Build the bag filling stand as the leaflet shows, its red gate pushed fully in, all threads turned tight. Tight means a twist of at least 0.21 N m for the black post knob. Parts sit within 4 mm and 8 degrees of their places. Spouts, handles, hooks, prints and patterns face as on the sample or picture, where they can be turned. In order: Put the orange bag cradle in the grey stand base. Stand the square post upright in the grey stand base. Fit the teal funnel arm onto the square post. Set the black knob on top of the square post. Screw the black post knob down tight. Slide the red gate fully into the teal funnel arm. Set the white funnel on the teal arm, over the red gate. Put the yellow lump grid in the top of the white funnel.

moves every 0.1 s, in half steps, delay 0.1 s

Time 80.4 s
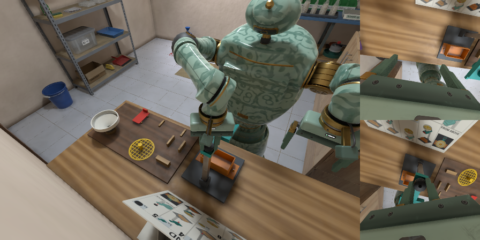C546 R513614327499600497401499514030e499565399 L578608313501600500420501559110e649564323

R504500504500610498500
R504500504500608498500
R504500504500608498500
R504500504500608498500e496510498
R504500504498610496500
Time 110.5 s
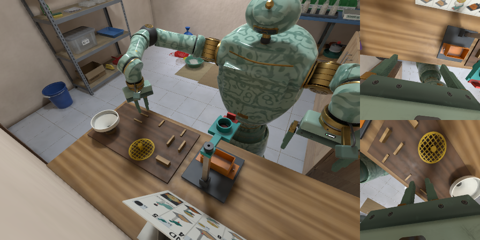C546 R446633395500600499409500458026e456578466 L578608313501600500420501559110e649564323

R403526533500516502500e499508510
R403524533500516502500
R403524533500516500500
R409520530500514500500
R421516527500512502500
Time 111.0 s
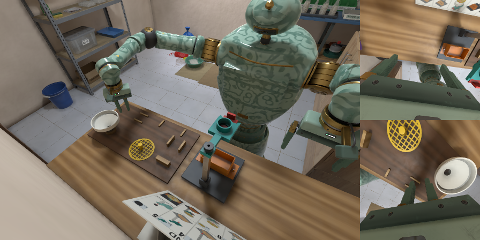C546 R420640404501600499404501472026e455582468 L578608313501600500420501559110e649564323

R438510519500510502500
R457506513500506502500
R476502505
R490500501500502502500
hold
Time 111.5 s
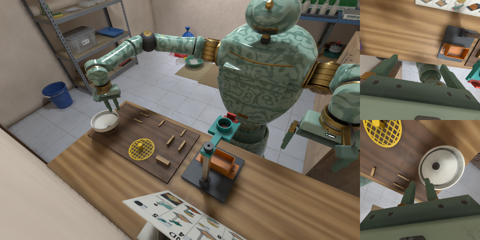C546 R407643409500600500402500478026e454584463 L578608313501600500420501559110e649564323

hold
hold
hold
R502506500
R502518500
R502534502
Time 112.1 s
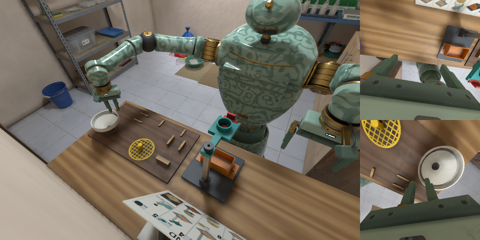C546 R407643408500600500402500478026e454584463 L578608313501600500420501559110e649564323

R504546502
R502550500
R502548500
R500536502498500500500
R500522502
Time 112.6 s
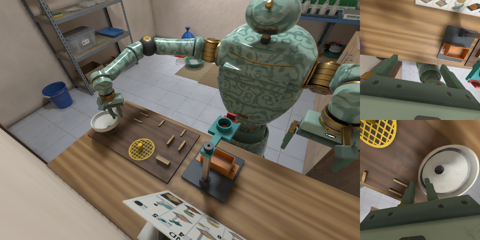C546 R408656408500600500402500478026e453589463 L578608313501600500420501559110e649564323

R500510502
hold
hold
R502498500500500500492
hold
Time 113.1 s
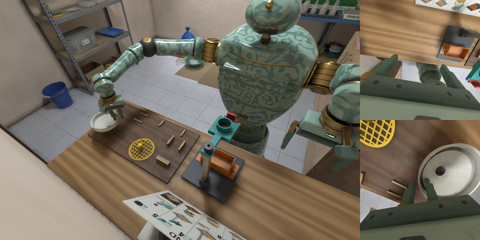C546 R408658408500600499402499478021e453591464 L578608313501600500420501559110e649564323

R500498500500500500492
hold
R500500502500500500496
R502500502
R502500502500500500497
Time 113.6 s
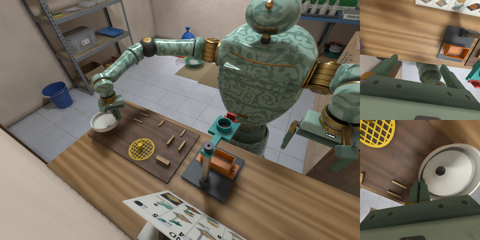C546 R408658408500600499402500478004e453591463 L578608313501600500420501559110e649564323

hold
hold
R500488500
R502472500
R506446497
R515426494500496502500
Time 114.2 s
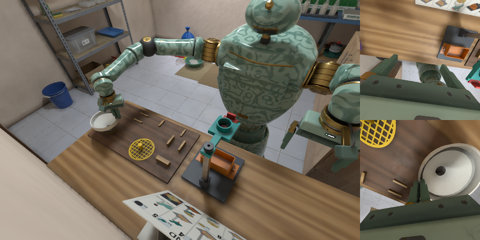C546 R408655408500600499402500478004e453590464 L578608313501600500420501559110e649564323

R541422485500492502500
R568428474500488500500
R585438466500484500500
R592446461500482500500
R594450461500482500500
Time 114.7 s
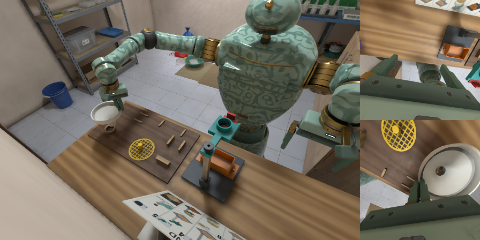C546 R420637403499600499405499470004e455582467 L578608313501600500420501559110e649564323

R596450461500482500500e509466487
R596448461500482500500
R596448461500484500500
R596450459498484498500
R596450459498482498500
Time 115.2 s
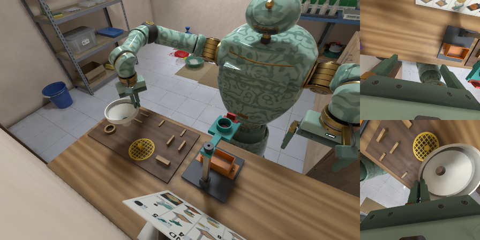C546 R448623391499600499411498454004e458572462 L578608313501600500420501559110e649564323

R596450461500482500500
R596450461500482500500
R596450461500482500500
R594452461498482500500
R594450461498482500500
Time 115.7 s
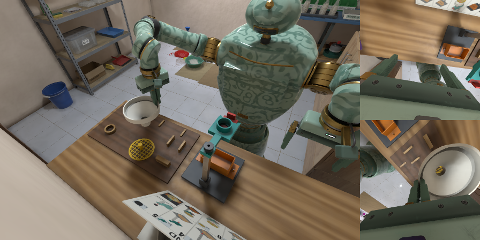C546 R470611381499600499419498441004e462565453 L578608313501600500420501559110e649564323

R592450461500484500500
R592450461500484500500
R594450461498482500500
R594450461498482500500
R592452463498484498500
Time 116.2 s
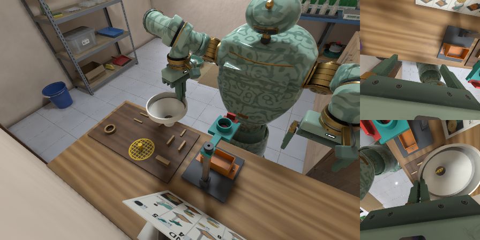C546 R495598370499600498430498429004e471555438 L578608313501600500420501559110e649564323

R588454464498484498500
R579458467500486500500
R560468475500488500500
R541478485498492500500
R519488494498496500500
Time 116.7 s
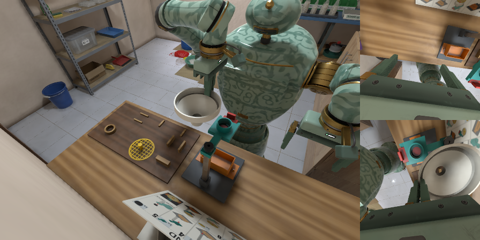C546 R518586361499600498441498419004e487547424 L579608313501600500420501559110e649564323

R508494497
hold
hold
hold
R509500505
